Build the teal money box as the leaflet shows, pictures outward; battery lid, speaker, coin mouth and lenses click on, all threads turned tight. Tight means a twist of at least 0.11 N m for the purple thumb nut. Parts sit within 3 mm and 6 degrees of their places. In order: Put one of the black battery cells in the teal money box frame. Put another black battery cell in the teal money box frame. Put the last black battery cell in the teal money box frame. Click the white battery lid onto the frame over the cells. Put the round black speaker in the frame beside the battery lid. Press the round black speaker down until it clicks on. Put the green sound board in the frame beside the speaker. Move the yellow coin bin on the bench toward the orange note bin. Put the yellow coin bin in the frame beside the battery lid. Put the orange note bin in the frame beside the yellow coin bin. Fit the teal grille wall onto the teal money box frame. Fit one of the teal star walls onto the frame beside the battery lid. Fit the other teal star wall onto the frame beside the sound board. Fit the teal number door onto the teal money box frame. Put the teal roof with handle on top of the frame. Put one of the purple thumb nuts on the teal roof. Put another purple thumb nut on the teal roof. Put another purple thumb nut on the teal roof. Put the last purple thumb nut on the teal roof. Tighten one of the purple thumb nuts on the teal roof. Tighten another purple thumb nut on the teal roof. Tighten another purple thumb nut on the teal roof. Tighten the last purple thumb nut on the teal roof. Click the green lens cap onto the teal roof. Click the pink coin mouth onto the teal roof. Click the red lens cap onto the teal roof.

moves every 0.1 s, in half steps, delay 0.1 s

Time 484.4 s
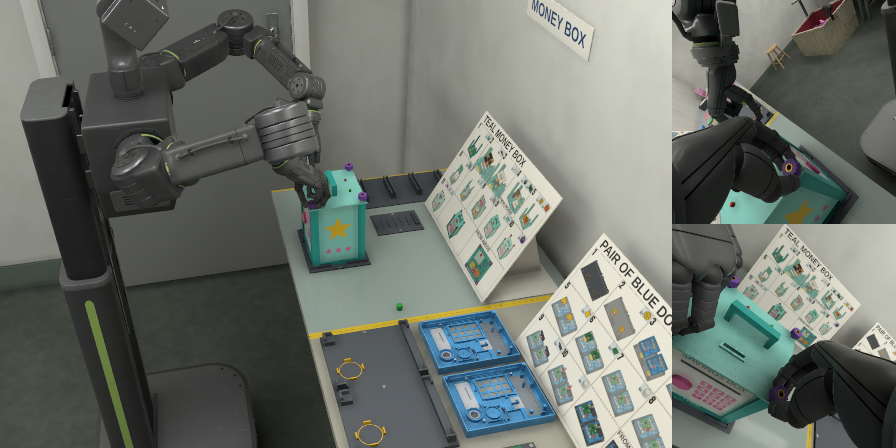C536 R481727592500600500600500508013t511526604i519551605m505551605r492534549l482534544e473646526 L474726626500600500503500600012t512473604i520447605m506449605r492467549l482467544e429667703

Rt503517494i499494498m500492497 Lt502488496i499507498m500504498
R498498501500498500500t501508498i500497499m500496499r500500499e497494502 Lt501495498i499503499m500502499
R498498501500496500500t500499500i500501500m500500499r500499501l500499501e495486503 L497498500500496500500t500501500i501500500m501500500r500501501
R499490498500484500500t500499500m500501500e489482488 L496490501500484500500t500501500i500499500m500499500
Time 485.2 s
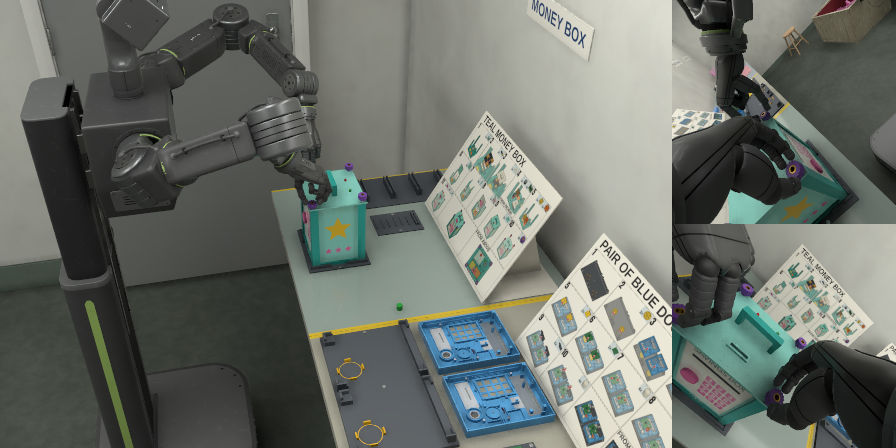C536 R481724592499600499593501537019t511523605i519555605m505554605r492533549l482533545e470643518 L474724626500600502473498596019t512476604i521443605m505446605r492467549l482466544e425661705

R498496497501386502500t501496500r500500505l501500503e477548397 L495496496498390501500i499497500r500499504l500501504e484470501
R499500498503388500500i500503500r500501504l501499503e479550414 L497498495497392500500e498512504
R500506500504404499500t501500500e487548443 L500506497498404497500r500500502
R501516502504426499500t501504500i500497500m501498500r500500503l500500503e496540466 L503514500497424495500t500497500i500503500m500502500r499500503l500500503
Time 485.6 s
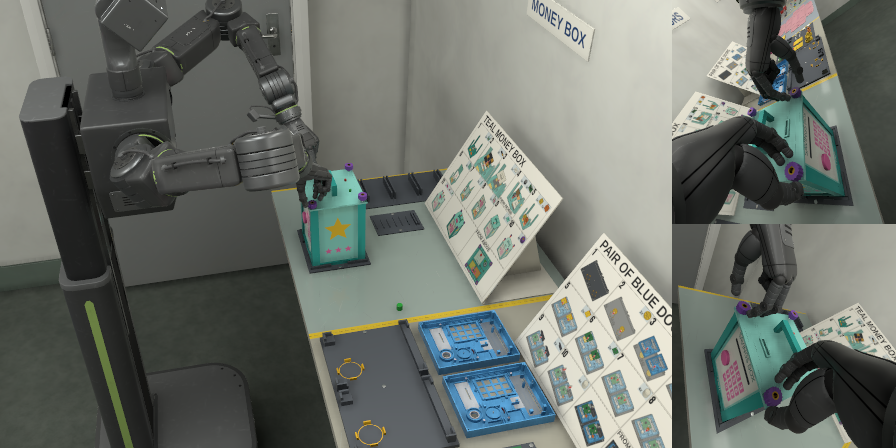C536 R481724592499600499554502584027t512519605i519559605m505559605r492534553l482533547e466650504 L473724626499600502423498564028t512481604i520440605m505441605r492466553l482467548e424659706

R498516501503452498500t501506500m501495500 L503514500498450497500t500495500i500505500m500504500
R497512500502474499500i501496500 L500510500499472498500i500505500m500504500
R497506500500492500500t500505500i500495500m500495500 L499504498500492500500t500496500i500505500m500504500
R497502500500510500500t500499500i500495500m500495500 L497502500500508500500t500496500i500505500m500504500
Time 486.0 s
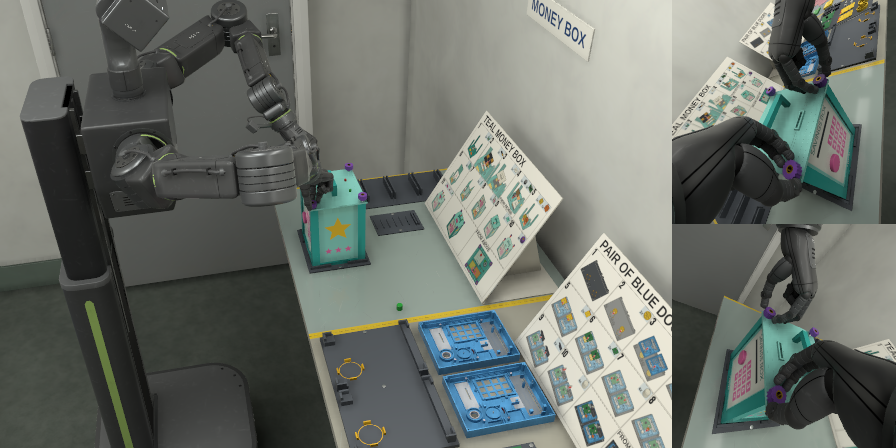C536 R481726592500600500535500594018t513524605i520555605m506554605r492533556l482533550e466653502 L474726626500600500411500545019t512476604i520446605m505445605r491466555l482467550e426661705

R497502500498534501500t500499500i500495500m500495500 L498500501500534500500i500505500m500504500
R497500500500560500500i500494500m500495500 L498500501500560500500t501502500i500501500m500504500
R498500501500578500500t501508498i500497499m499497498r500500499 L498500501500578500500m500505500
R498500501502586499500t501516496i499494498m499494497r500500498l500500498 L497500500500584500500t500496499i499505498m500501499
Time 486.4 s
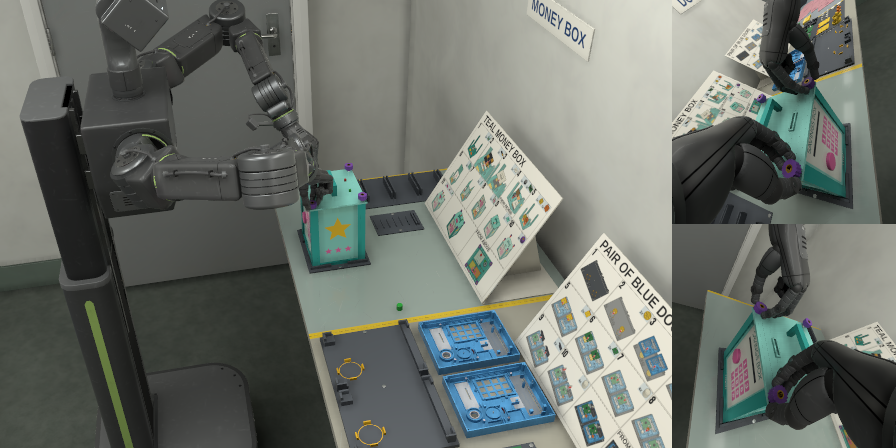C536 R481726592499600499559501581015t512523605i520550606m506551606r492533556l482533550e468656503 L473726626499600501427499568017t513477604i520446606m505449605r491466555l482467550e424660706

R499500498500588497500t502522492i498492496m499492495r500500497e529506548 L499498498499586498500t501488497i499509498m500504498r500500499l501500499
R500498500500588497500t502521493l501500498 L499498498497586500500t502481494i498513496m500507496r500500497l501500498
R498498501499588498500i498491496m500491496r500500497l501500498e528470585 L499498498497588500500t502481494i498513496m500508497
R498498501499586498500e519446601 L496498498497586500500i498514496l501500498
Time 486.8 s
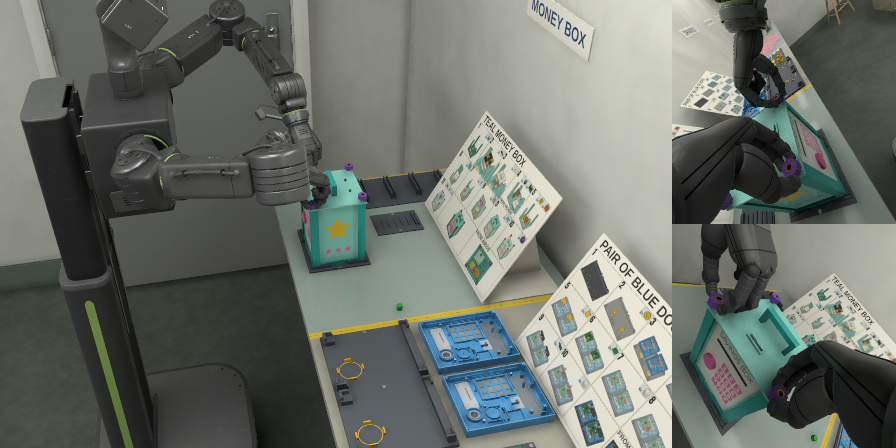C536 R481727592499600500591501542013t512525604i520550605m505551604r492533553l483533548e473656512 L474726626500600502467498594012t513473604i520446606m505450604r491466553l482467548e425663705

R498498501499570498500r500500498l500500498e508434595 L496498498497572500500t501483494i498514495r500500498l501500498
R498496501499552498500r500500498l500500498e499442576 L494498499498552501500m500505497r500500498
R497496500499530498500 L494498499498532501500r500500498l500500498
Ri499492497r500500498l500500498
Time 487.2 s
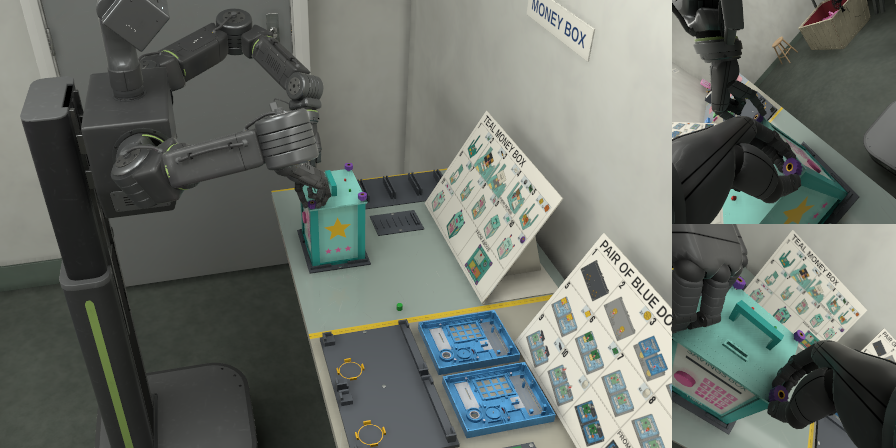C536 R481727592499600500600501510013t511525604i520550605m506551605r492533550l482533545e473647525 L474726626500600500501500600011t513473604i521447606m505450604r492467551l483467546e429667704

Lr500500498l500500498
hold
Rr499501499l500501499
Lr500499498l500499499
Rt502511497i499496499m499495498e498494501 L494498499500498500500t501490497i499508498m500503499r500500499
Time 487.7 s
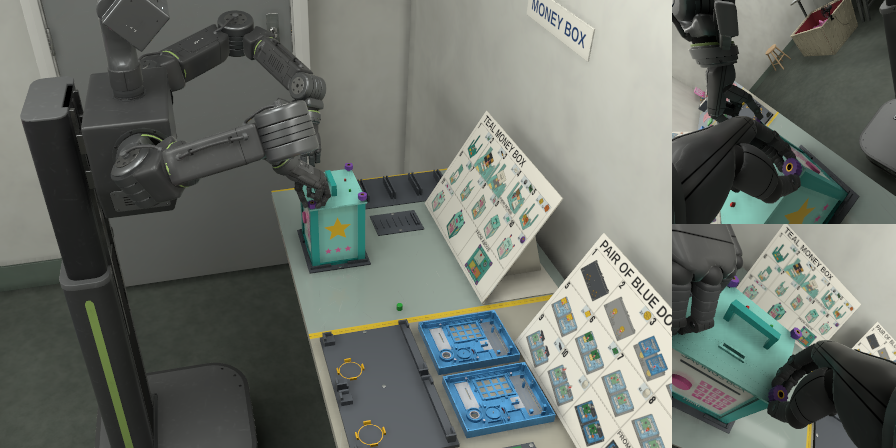C536 R481727592499600499600501508013t511525604i521550605m506551605r492534548l482534543e473646526 L474726626500600500504500600011t513473604i521447606m505450604r492467549l482467544e429668703

R497498500500496500500t500501500i500499500m500499500r501499500l500499500e495488503 L493498500500496500500t500499500i500501500m500501500r500500501l500500501
R497494500500488500500t500499500i500501500m500501500e491482494 L493492500500488500500t500501500i500499500m500499500l500501501
R497482500500474500500t500499500i500502500m500502500r501499501 L493482500500474500500t500501500i500498500m500498500r500500501
R497476500500450500500t500499500i500502500m500503500 L493476500500450500500t500502499i500498499m500498499
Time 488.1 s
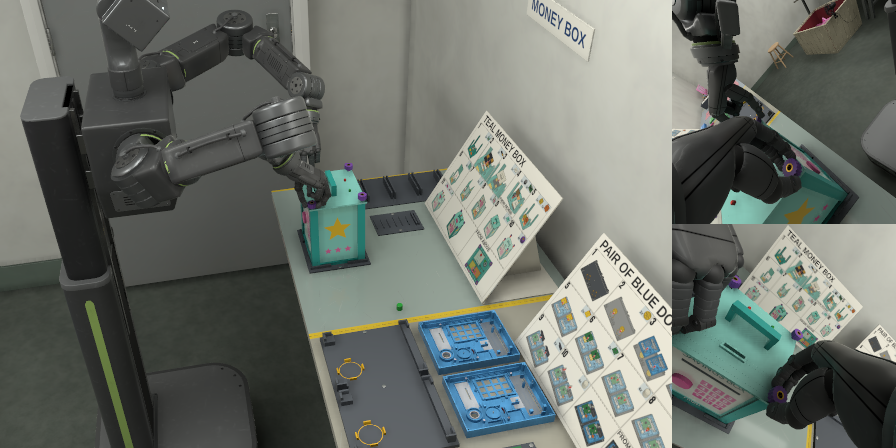C536 R481726592499600499599501514017t511523605i521551605m506553605r493533549l482533544e472643525 L474726626500600500497500600016t513475604i521445606m505448605r492467550l482467545e428667704

R498480497502420499500t500498500i500503500m500503500e473496419 L494480499503420500500t500502499i500498499m500498499
R498490497502398499500t500495500i500506500m500506500r500500501l500500502e473520399 L496490498503398500500t500506500i499494499m500494499r500500502l501500501
R498496497503386500500t501496500i500506500r499501504e476542395 L495496496500388500500i499496500m500493500e481456501
R499500496501384502500i499505500l500501504e479552407 L495498496497386500500m500495501l500499503e493500505
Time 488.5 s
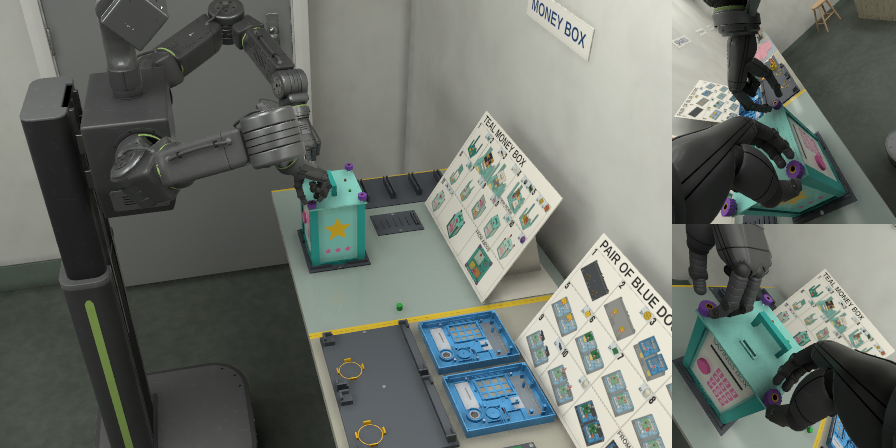C536 R480724592499600499580501561025t512519605i521556605m506558605r492533550l482533545e468645511 L473724627499600503449497586025t513479604i520440605m505442604r492467551l482468546e424658706

R502506499503398500500t501500500r499500503l500500504e486550432 L498502497496398498500r500500502
R501514502503420498500t501504500i499500500m500499500r500500504l500500504e495544462 L502512499497416495500t500499500i500501500r500499504l500500504
R500516503503446498500t500507500i500496500m500495500r500500503e501534480 L503514500498444497500t500495500i500506500m500505500
R498514501502468499500e504528488 L502512499498466497500
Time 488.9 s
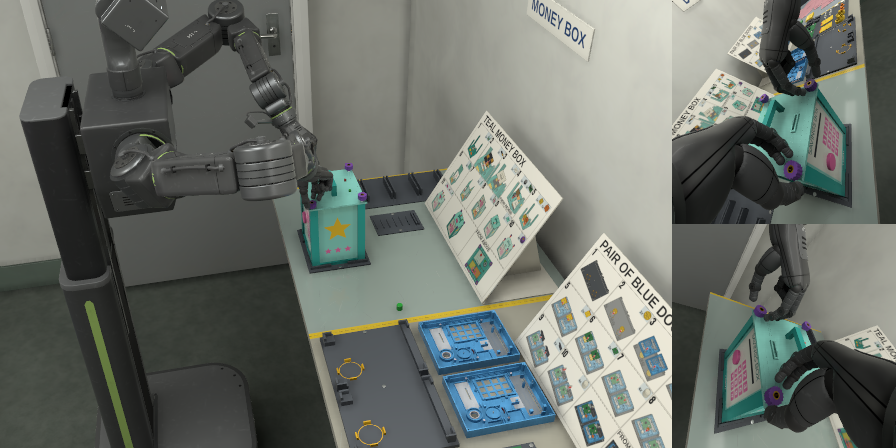C536 R481725592500600499540501592024t513522605i520558605m506558605r492533555l482533549e466652502 L473725626500600501414499550026t513479604i520441606m505441605r492466555l482467550e425662705

R497508500500488500500t500506500m500495500e504520495 L500506500499488498500i500506500m500505500r500500501
R497502500500504500500t500500499i500496500m500495500e504520495 L499502498500504500500t500497500i500506500m500505500
R497502500500530500500m500495500 L497500500500530500500t500497500i500506500m500505500
R497500500500556500500i500496500m500495500 L497500500501556502500t500499500i500501499m500505500
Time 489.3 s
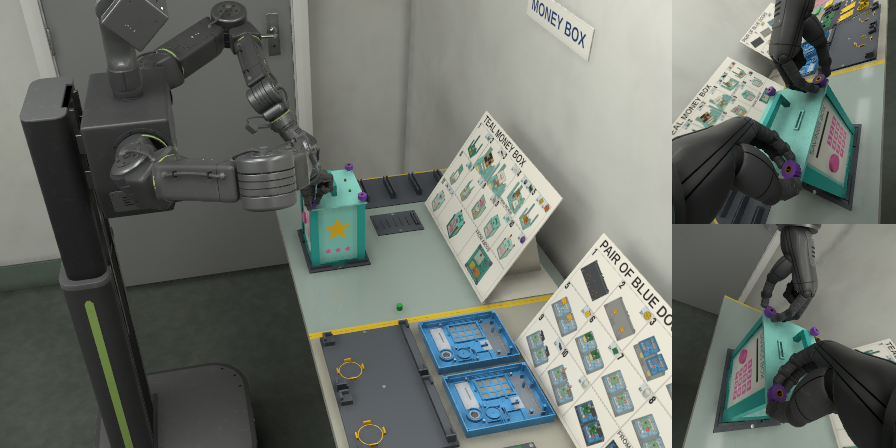C536 R481726592500600499540501592017t512524604i520553605m506553606r492533556l482533550e467656501 L473726626500600501413500550016t513476604i520447606m505447605r492466556l482467550e425662705

R498500501500574500500t500502500i499500500m500499499 L497500502500574500500t500497499i499504498m500502499
R498498501502584499500t501510498i499497499m499496498r500500499l501500499 L498500501500584500500t501489497i498508497m500504498r500500498l500500498
R498498501502588499500t502518495i499494498m499494497r500500497l501500498e528508551 L500498500497586500500t502483494i498512496m500507496l501500498
R498498501500588497500t503520493i499492497m499492496e530490567 L499496498497588500500t501483494i498513496r500500497
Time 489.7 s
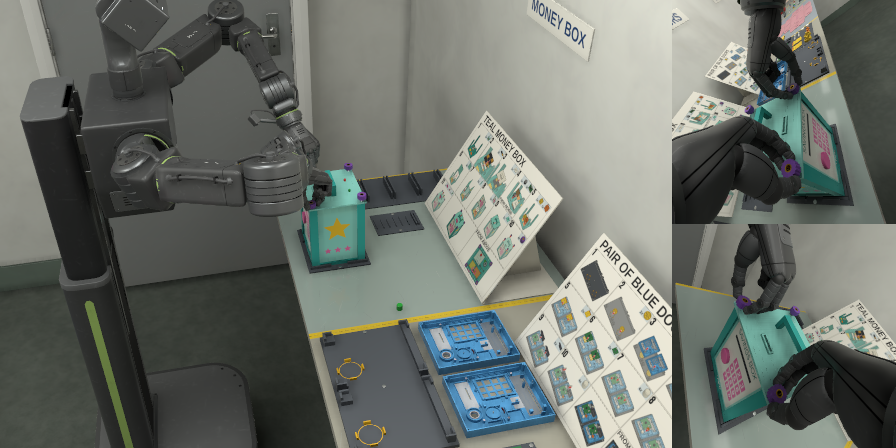C536 R481727592499600499575501566014t511525604i520552605m505551605r492533555l482533549e470659505 L473727626499600502443498582013t514474604i520447605m505449605r492466554l482467549e424661706

R497498502500588497500l501500498e528466585 L499496498497588500500l501500498
R497498502499588498500i498492497m500492497r500500498l500500498e521442603 L496498498497588500500r500500498
R497496502499576498500t505519494r500500498e511434600 L496496498497576500500t499484494r500500498l500500498
R498496501499556498500r500500498l500500498e501438582 L494496499497556500500r500500498l500500498
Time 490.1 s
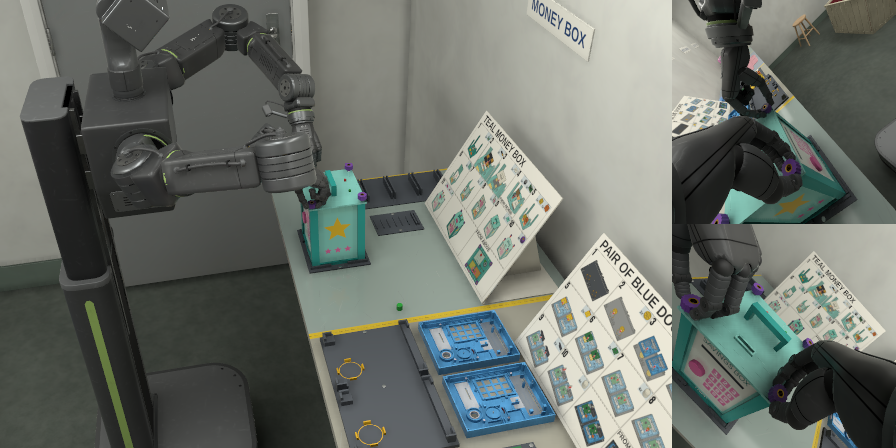C536 R481727592499600500597501523013t510526604i519551604m505551605r492533552l482533546e474651519 L474726626500600501488499599012t516474604i520447606m505450604r492466552l483467547e427666705

R498498501499534498500 L494496499497534500500
Rr500500498l500501498 Lt497484494r500500498l500500498
hold
R498498501499502498500
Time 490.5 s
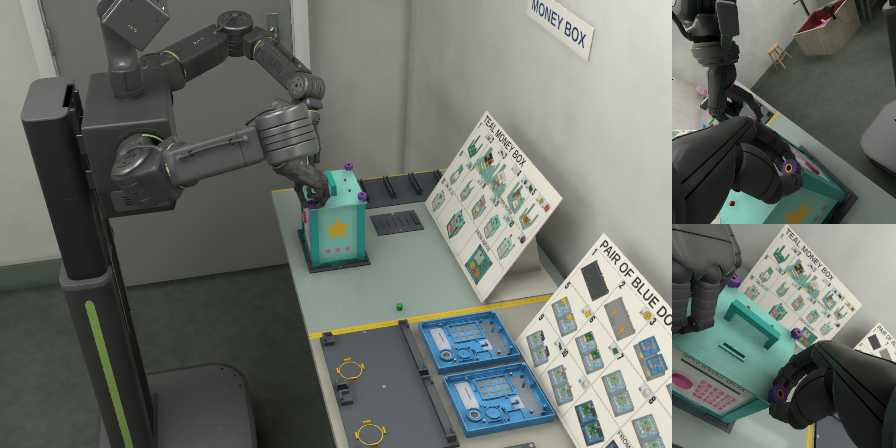C536 R481727592499600500600501508013t510525604i519551604m505551605r492533550l482534545e473647525 L474726626500600500503500600012t516474604i520447606m505450604r492466550l482467545e429668704

Rt507520493r500501498l500501499 L494496499502502499500t496484494m500505498r500499498l500499499
R498498501
Rt505513497i500495499m499495498r500500499e498494504 Lt497489497i499508498m500503499r500500499
Rt501503500i500499500m500499500r500499501e496486508 L496498501500498500500t500497499i500502499m500501499r500501501l500501500
